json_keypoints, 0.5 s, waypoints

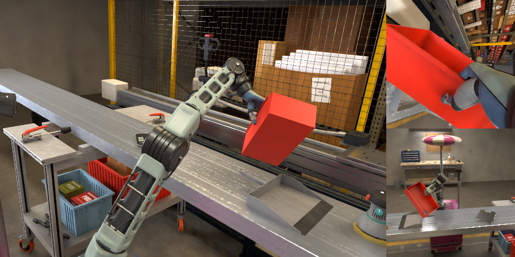R 847 -232 1270, -45 -43 -78, 76 -64 -8, 0, tips 13 29 104, 17 39 104, 4 39 103, -11 38 102, -23 40 92. Camera -88 -774 1583, 70 64 -32, 69 -72 6
{"arm": {"points": [901.0, -180.0, 1363.4, 839.5, -225.7, 1270.4, 854.8, -238.4, 1268.7], "thumb": [13.3, 29.5, 103.6], "index": [17.5, 39.1, 104.5], "middle": [4.1, 39.1, 103.3], "ring": [-11.5, 38.0, 102.5], "little": [-23.3, 39.7, 91.5]}}

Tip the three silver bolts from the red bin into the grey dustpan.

{"arm": {"points": [916.3, -241.2, 1343.8, 845.2, -314.2, 1279.7, 862.0, -324.1, 1275.4], "thumb": [15.1, 62.4, 86.2], "index": [14.6, 15.2, 89.7], "middle": [4.7, 31.9, 99.0], "ring": [-9.6, 33.2, 99.8], "little": [-22.2, 37.8, 90.7]}}
